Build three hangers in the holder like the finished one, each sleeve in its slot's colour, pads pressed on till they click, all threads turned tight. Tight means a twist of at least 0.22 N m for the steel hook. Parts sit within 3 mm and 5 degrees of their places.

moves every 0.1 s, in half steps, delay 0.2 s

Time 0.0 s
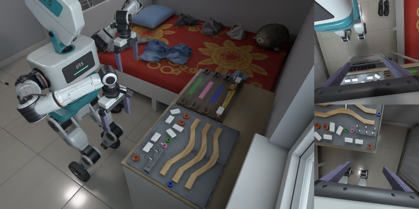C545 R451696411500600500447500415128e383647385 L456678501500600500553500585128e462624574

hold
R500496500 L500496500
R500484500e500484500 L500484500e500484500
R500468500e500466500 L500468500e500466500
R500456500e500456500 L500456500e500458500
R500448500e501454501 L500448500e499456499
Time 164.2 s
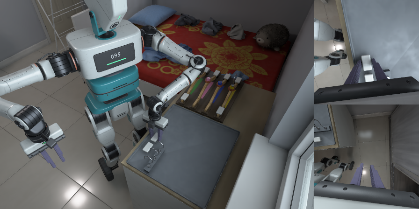C545 R399695357500600500428500431026e334636394 L493751429500600500585500447042e547663477

L500500500500500500460
L500500500500500500464
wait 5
L517488512
L538476522
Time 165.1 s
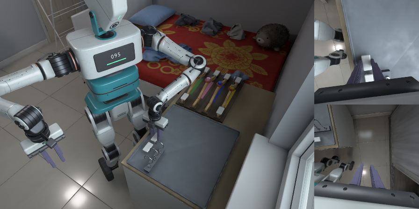C545 R399695357500600500428500431026e334636394 L493751429500600500585500447033e547663477

L566474523
L590476522e541468566
L602478516e537466567
L606480512
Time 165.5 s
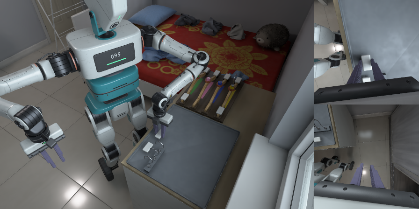C545 R399695357500600500428500431026e334636394 L504747433500600500585500447033e555658488

L606484515
L604484519
L598484533
L591484549
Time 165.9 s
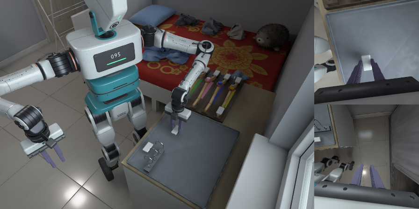C545 R399695357500600500428500431026e334636394 L525743436500600500585501447033e559654499

L575484569
L558486586e504482596
L538488597e496480603
L522490604
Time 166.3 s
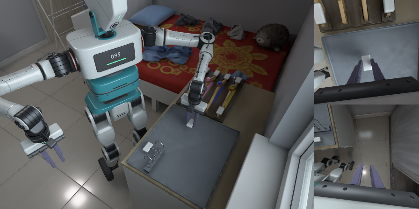C545 R399695357500600500428500431026e334636394 L545739447500600500585500447033e562651517

L515492605
L511494606
L512496605
L518498599
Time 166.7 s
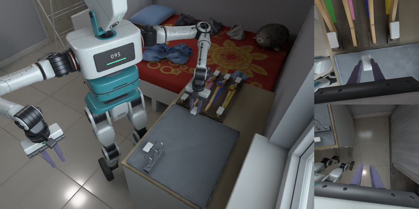C545 R399695357500600500428500431026e334636394 L551737473500600500585500447033e557647547

L522506575
L522510546
L514508520
L504504507
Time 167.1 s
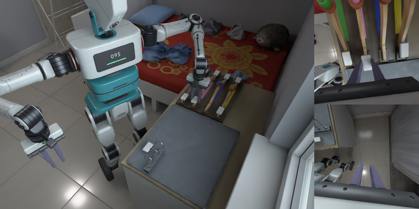C545 R399695357500600500428500431026e334636394 L554737491500600500585500447033e550645562

hold
hold
L501510499
L501520499
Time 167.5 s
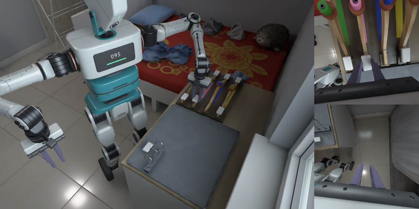C545 R399695357500600500428500431026e334636394 L556738493500600500585500447033e548645563

L500520500
L500516500
L500514500
L499512499
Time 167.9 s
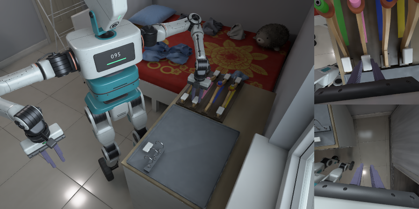C545 R399695357500600500428500431026e334636394 L556741493500600501585501447033e549645562

L500508500
hold
hold
L500512500
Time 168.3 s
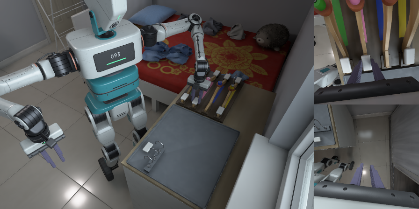C545 R399695357500600500428500431026e334636394 L556743493500600500585500447033e550645561

L500518500
L500524500
L500528500
L500530500
L500534500
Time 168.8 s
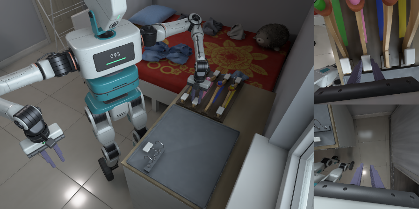C545 R399695357500600500428500431026e334636394 L556743493500600500585500447033e550645561

hold
hold
L500524500
L500516500
L500510500
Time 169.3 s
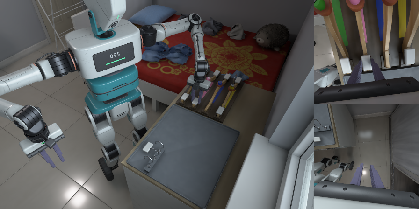C545 R399695357500600500428500431026e334636394 L556743493500600500585500447033e550646561

L499504499
hold
hold
hold
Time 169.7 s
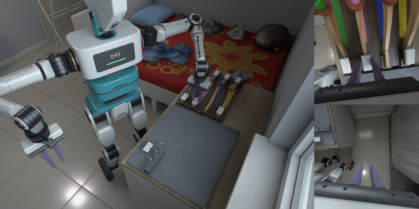C545 R399695357500600500428500431026e334636394 L556743493500600500585500447033e550646562

L499502499500500500510
L499500499500500500509
hold
hold
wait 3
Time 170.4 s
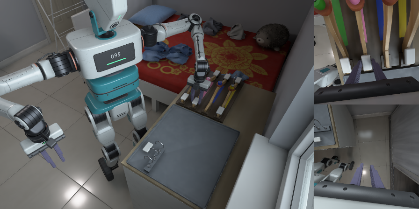C545 R399695357500600500428500431026e334636394 L556743493500600500585500447042e550646561

hold
L496482493
L489462483
L478458454
L470462423
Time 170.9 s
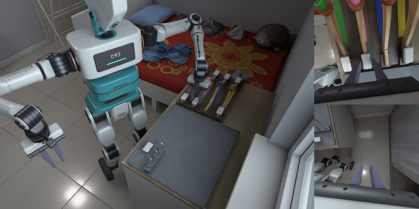C545 R399695357500600500428500431026e334636394 L555739491500600500585500447042e550645561

L472470405
L479476398e542502402
L482480395e535498395
L484482394e526496394
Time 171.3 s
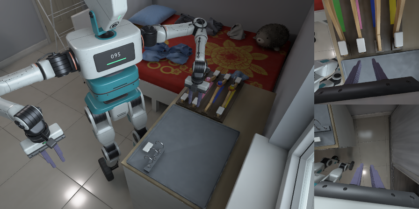C545 R399695357500600500428500431026e334636394 L549732472500600501585500447042e558647544

L480484395e516496393
L472484396e508498395
L461486402497502500500e499496398
L447486410
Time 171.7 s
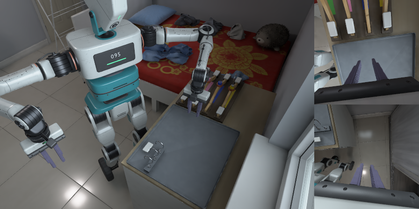C545 R399695357500600500428500431026e334636394 L545728448500600501585500447042e562646519

L432486421
L418488432
L408490447
L400492460e473498426
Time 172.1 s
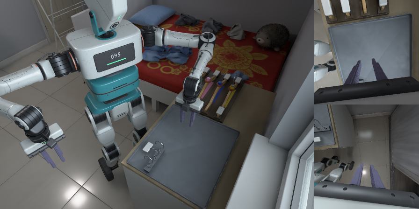C545 R399695357500600500428500431026e334636394 L530725430500600500584500446042e560646498

L397492468e469496427
L396494472e463498427
L394498474e458500427
L396500472
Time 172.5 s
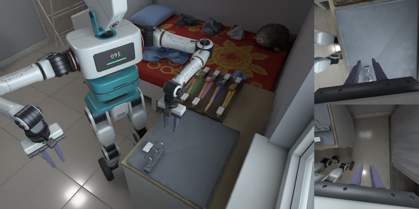C545 R399695357500600500428500431026e334636394 L507724422501600500584500446042e552645481

L405508467
L417514463
L447526471
L475532483
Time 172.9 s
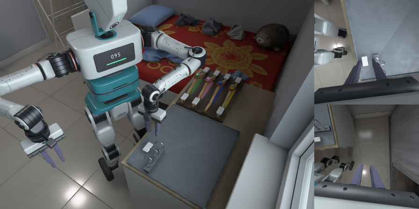C545 R399695357500600500428500431026e334636394 L488724416501600500584500446042e544646469

L493522493
hold
L500500500
hold
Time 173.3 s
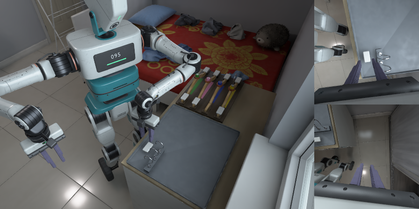C545 R399695357500600500428500431026e334636394 L483730412500600500584500446042e538650462

L500502500
L501516499
L501532499
L500546500
L500556500e493526498
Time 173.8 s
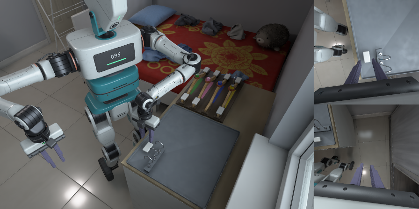C545 R399695357500600500428500431026e334636394 L483732412500600500584500446042e538651463

L500562500e493524498
L500562500
L500550500
L500536500
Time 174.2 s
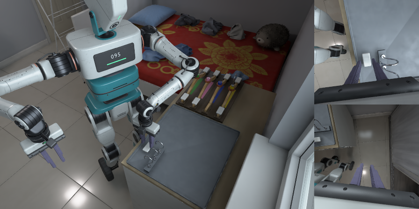C545 R399695357500600500428500431026e334636394 L483746412500600500584500446042e535658462

L500520500
L500506500500498500500
hold
L500500500
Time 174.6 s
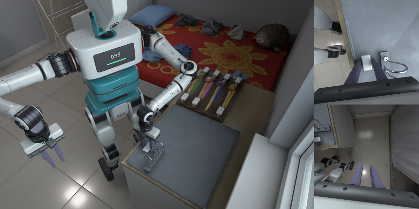C545 R399695357500600500428500431026e334636394 L483751412500600500585500447042e535661462

L500500500500500500460
L500500500500500500460
L500500500500500500460
hold
L500500500500500500464
hold
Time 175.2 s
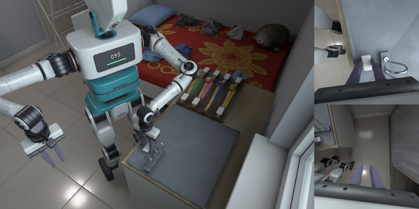C545 R399695357500600500428500431026e334636394 L483751412500600500585500447033e535661462

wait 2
L517490512
L533480526
L554476542
L572476555
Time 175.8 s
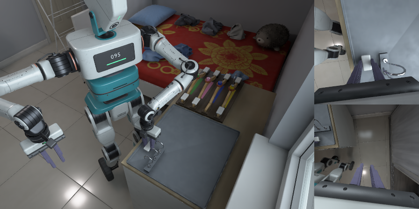C545 R399695357500600500428500431026e334636394 L486750414500600500585500447033e536661463

L581478561e564472575
L582480563e558472580
L582484565e551476585
L584484564e545476590
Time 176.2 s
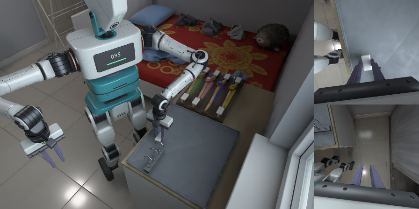C545 R399695357500600500428500431026e334636394 L504744428500600499585500447033e552654482

L584486564
L582486563
L581488564
L584488564
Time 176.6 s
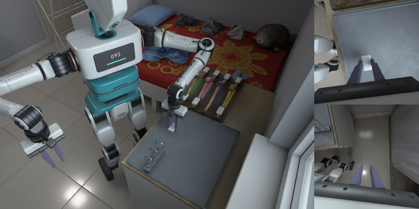C545 R399695357500600500428500431026e334636394 L522741443500600500585500447033e561650503

L584488564
L582488563
L582490563
L584492564
